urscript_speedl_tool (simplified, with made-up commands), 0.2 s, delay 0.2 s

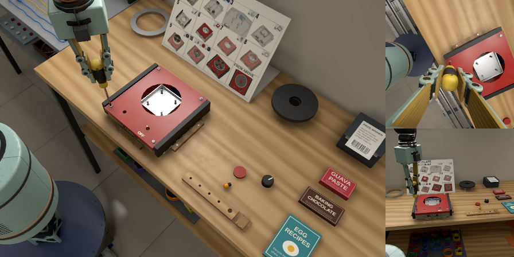R -262 726 662, 0 100 1, 98 0 21, 30. Base. Camera 947, 0 84 55, 100 0 0

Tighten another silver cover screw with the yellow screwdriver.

speedl(in_tool([0.003, -0.003, 0.000, 0.01, 0.01, 1.53]), a=5)
rq_move(226)
set_base([0.000, 0.000, 0.00])
